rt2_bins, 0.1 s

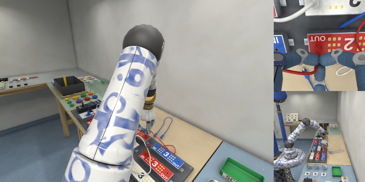R 469 264 69, -1 1 -100, 53 85 0, 4, tips 0 -9 133, 8 4 132, -10 7 133. Base. Camera 46 -135 538, 62 69 -37, 75 -66 1

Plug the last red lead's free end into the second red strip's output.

0 128 128 128 128 128 128 252 128 128 128 127 128 127 128 128 128 128 128 128
